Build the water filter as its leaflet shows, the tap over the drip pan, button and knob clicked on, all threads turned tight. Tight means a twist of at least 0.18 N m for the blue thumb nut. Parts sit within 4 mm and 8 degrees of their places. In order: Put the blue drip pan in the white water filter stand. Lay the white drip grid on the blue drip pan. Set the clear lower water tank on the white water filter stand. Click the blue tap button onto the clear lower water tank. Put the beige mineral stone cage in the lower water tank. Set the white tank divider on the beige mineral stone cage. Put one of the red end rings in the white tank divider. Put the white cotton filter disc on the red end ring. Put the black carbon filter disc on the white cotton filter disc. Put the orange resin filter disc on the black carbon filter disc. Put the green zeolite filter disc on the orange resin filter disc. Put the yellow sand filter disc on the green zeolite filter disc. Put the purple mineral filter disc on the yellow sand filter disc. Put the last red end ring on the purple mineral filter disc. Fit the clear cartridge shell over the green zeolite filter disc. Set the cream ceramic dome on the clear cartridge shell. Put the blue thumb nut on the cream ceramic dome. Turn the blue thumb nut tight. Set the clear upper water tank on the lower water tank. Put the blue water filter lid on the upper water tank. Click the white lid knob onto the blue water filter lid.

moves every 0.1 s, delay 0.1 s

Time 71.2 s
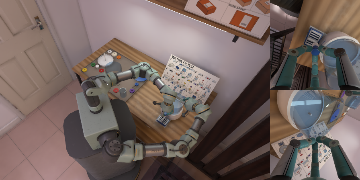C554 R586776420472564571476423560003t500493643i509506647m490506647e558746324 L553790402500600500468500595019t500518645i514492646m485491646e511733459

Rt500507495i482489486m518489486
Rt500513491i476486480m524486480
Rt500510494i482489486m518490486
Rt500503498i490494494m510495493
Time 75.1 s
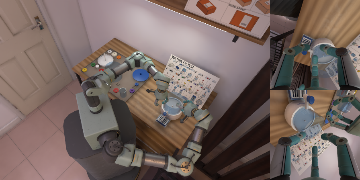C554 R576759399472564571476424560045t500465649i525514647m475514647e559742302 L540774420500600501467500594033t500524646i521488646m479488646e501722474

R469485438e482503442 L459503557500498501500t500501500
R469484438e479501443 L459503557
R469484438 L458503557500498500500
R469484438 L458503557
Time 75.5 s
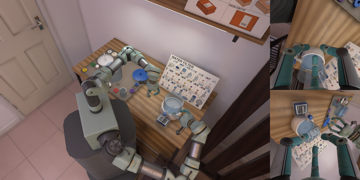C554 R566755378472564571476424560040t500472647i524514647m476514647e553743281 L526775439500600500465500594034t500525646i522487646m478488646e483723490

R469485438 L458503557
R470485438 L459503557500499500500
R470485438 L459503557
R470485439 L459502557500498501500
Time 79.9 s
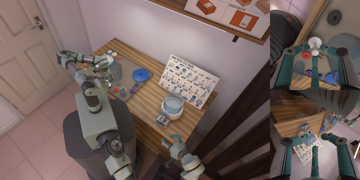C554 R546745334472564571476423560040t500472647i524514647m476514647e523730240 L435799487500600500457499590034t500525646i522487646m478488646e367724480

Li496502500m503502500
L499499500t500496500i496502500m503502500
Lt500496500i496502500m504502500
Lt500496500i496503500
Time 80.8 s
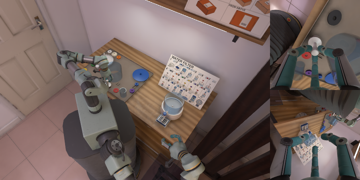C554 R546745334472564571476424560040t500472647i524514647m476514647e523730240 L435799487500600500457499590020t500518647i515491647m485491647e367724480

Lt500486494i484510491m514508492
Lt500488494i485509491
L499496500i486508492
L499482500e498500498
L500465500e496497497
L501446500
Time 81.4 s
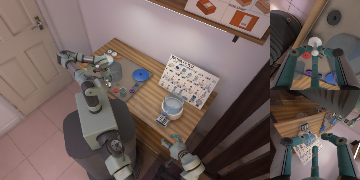C554 R546745334472564571476424560040t500472647i524514647m476514647e523730240 L435798487500600500457499590017t500516646i514492646m486492646e366724480

L502434500
L504428501t500488494i485510491m515508491
L509428503t500486493i483511489m517510489e514485512
L524439510t500485492i481512487m519511488
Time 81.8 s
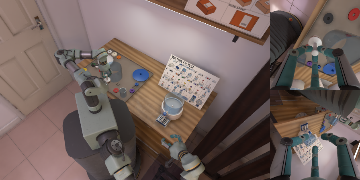C554 R546745334472564571476423560040t500472647i524514647m476514647e523730240 L435778488500600501457499590016t500516646i514492646m486492646e366720479

L541453517m518510489
L556470523i481512488
L564483526499500500500
L568491522
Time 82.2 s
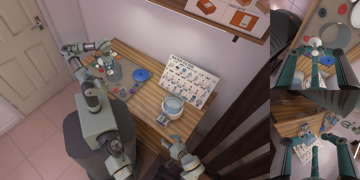C554 R546745334472564571476424560040t500472647i524514647m476514647e523731240 L446761492500600501457499590016t500516646i514492646m486492646e378716489

L570494513
L570494498
L568494483
L565493469e581513517
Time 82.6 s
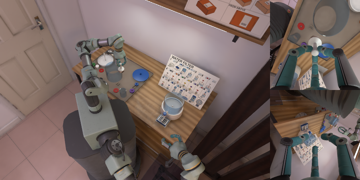C554 R546745335472564571476424560040t500472647i524514647m476514647e523730240 L469759498499600500457500590016t500516646i514492646m486492646e402720502

Re500498499 L561493460e578506510
L559493455e576500505
Re502502501 L557494453e575493500
L557493453e574491494
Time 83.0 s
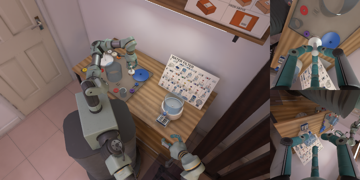C554 R546745334472564571476424560040t500472647i524514647m476514647e523729239 L491757487499600500457500590016t500516646i514492646m486492646e428723506

L557494454e572487489
L557494454
L557494454e571489479
L557494453e570489474
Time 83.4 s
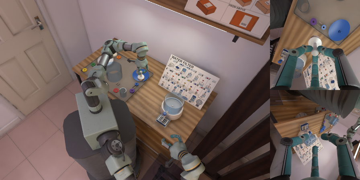C554 R546745334472564571476424560040t500472647i524514647m476514647e523730239 L510756472499600500457499590016t500516646i514492646m486492646e453719504

L557494454e567490470
L557493454e566493465
L557493454e563494461
L557494454
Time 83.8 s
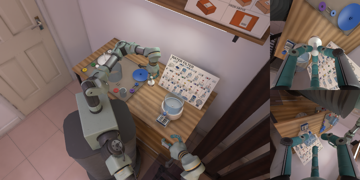C554 R546745334472564571476423560040t500472647i524514647m476514647e523730239 L530754457499600500457499590016t500516646i514492646m486492646e475716495

L557496454
L557497455
L556499455
L553505457
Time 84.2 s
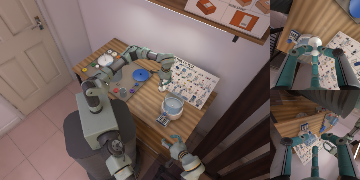C554 R546745334472564571476423560040t500472647i524514647m476514647e522730239 L550753442499600500457499590016t500516646i514492646m486492646e495714480

L549513460
L537523470
L525532480
L512538491
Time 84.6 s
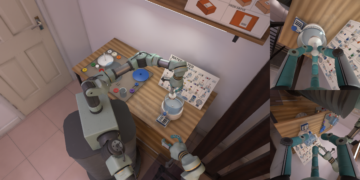C554 R546745334472564571476423560040t500472647i524514647m476514647e522730239 L567756428499600500457499590016t500516646i514492646m486492646e508714463

L504542497
L500540500
L499536500
L498523500
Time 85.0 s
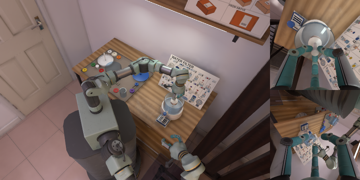C554 R546745334472564571476423560040t500472647i524514647m476514647e523730239 L571770426499600500457499590016t500516646i514492646m486492646e511723460

L498511500
L498502501
hold
hold
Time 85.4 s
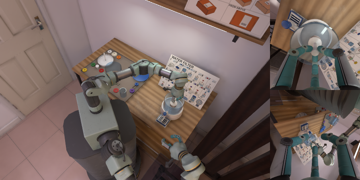C554 R546745334472564571476423560040t500472647i524514647m476514647e522730239 L571776425500600500457500590016t500516646i514492646m486492646e510727460

hold
hold
L498498501
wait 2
L498503500500500501500
L498507500
L498511499
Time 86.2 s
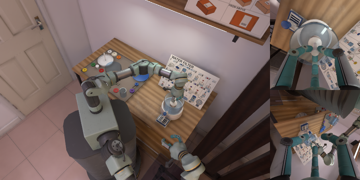C554 R546745334472564571476423560040t500472647i524514647m476514647e522730239 L570777426499600500457499590016t500516646i514492646m486492646e510727461

L498510500
L498510500
L498510500
L499510500
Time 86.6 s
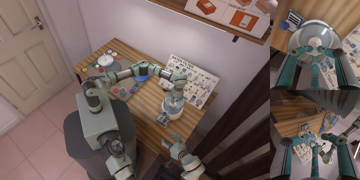C554 R546745334472564571476423560040t500472647i524514647m476514647e522730239 L570781425499600500457499590016t500516646i514492646m486492646e510730460

L499509501
hold
hold
hold
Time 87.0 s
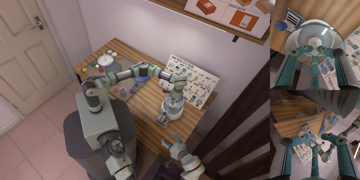C554 R546745334472564571476423560040t500472647i524514647m476514647e523730239 L570784425499600500457499590016t500516646i514492646m486492646e510732460

L498499500
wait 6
L498500500t500492497i490506495m510505495
Lt500499500i499500500m501500500
Lt500502500i501499500m499499500
Lt500503500i502499500m498499500
Lt500504499i503499499m497498499
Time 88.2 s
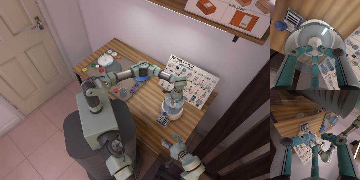C554 R546745334472564571476423560040t500472647i524514647m476514647e523730239 L570784425499600500457499590019t500517647i515491647m485491646e510732460

Li503498500
Lm498499500
Lt500502501i503498501m498499501
L499490501i502499500
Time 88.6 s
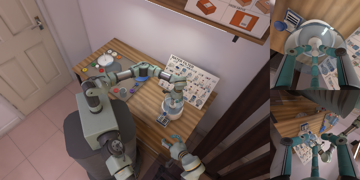C554 R546745334471564571476423560040t500472647i524514647m476514647e523730239 L570784425499600500457499590026t500521646i518490646m482489645e510733460

L499475501
L494459505e500478503
L484450513
L472454525m499500500
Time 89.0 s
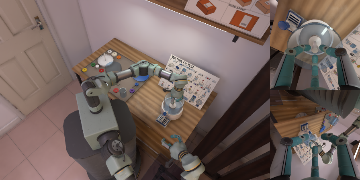C554 R546745334471564571476423560040t500472647i524514647m476514647e523730239 L570778425499600500457499590029t500523647i519489646m481489646e510729460

L460468538
L452484546
L447495550
L446500550
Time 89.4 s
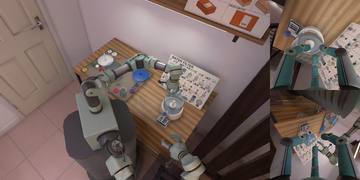C554 R546745334472564571476423560040t500472647i524514647m476514647e522730239 L559767436499600501457499590029t500523647i519489646m480489646e502723473

L446502549
L446502549
L447502549
L447502550
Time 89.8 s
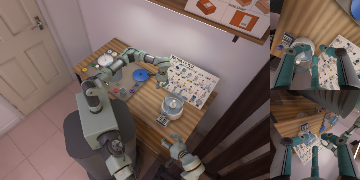C554 R546745334472564571476423560040t500472647i524514647m476514647e522730239 L542767452499600500457499590029t500523647i519489646m480489646e485724489

L447503550
L446503550
L447503549
L447503549
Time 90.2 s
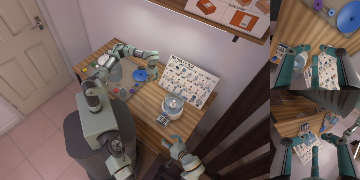C554 R546745334472564571476423560040t500472647i524514647m476514647e522730239 L524768468499600500457500590029t500523647i519489646m480489646e464725500

L447503549
L447502549
L447502549
L446502549
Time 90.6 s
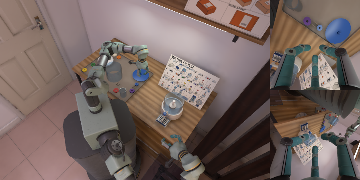C554 R546745334472564571476423560040t500472647i524514647m476514647e522730239 L507769485499600500457500590029t500523647i519489646m480489646e442724506

L447503549
L447503549
L447503549
L447502549
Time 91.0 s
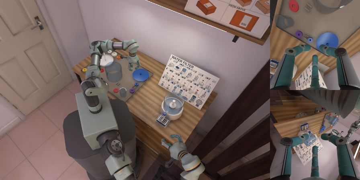C554 R546745334472564571476423560040t500472647i524514647m476514647e523730239 L490771501499600500457500590029t500523647i519489646m480489646e421723506

L447502549
L447502549
L447503548
L447502548501500499500
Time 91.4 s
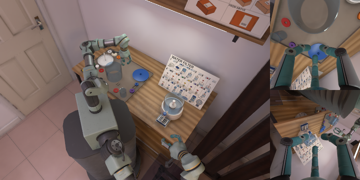C554 R546745334472564571476423560040t500472647i524514647m476514647e523730239 L472772517499600500457500590029t500523647i519489646m480489646e404722502

L447502548
L447502549
L447502549
L447502549
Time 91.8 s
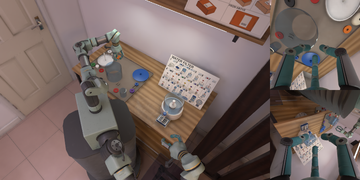C554 R546745334472564571476423560040t500472647i524514647m476514647e523730239 L455773533500600500457500590029t500523647i519489646m480489646e394720498

L447502549e494501498
L448502548
L448502548
L450505545
